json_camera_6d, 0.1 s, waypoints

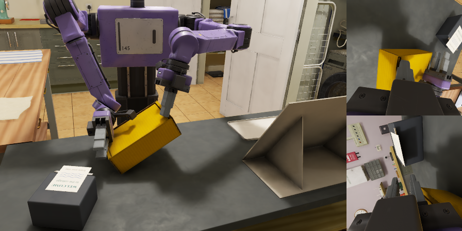R -203 98 791, 9 63 -77, 1 77 64, 26. L -25 -10 846, -26 96 9, -87 -19 -46, 0. Base. Camera 521, 3 -91 -42
{"right": {"position": [-0.203, 0.098, 0.791], "rotation": [-0.996, 0.063, -0.069, 0.005, 0.772, 0.636], "gripper": 0.026}, "left": {"position": [-0.025, -0.010, 0.846], "rotation": [0.425, 0.199, -0.883, -0.866, -0.194, -0.461], "gripper": 0.000}, "base": [0.000, 0.000, 0.000]}

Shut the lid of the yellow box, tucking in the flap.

{"right": {"position": [-0.206, 0.104, 0.786], "rotation": [-0.996, 0.051, -0.068, -0.003, 0.778, 0.628], "gripper": 0.026}, "left": {"position": [-0.027, -0.001, 0.842], "rotation": [0.426, 0.201, -0.882, -0.867, -0.189, -0.461], "gripper": 0.000}, "base": [0.000, 0.000, 0.000]}
